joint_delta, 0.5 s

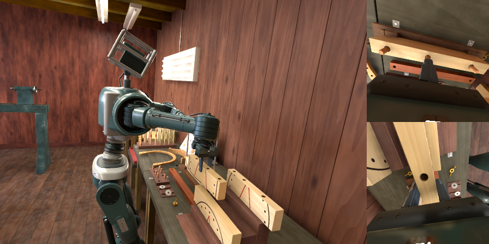R joints 92 50 -106 113 -94 76 -28, 413 -205 227, 0 0 -100, -100 -2 0, 38. L joints 82 21 -105 78 -94 71 -120, 507 88 155, 0 0 -100, 1 -100 0, 0. Torso joints 470. Base. Camera -55 -1059 653, 35 92 -19, 94 -34 8

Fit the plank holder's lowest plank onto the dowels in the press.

R501490503500501503510462 L519589465659469481575524 T501 B500500500
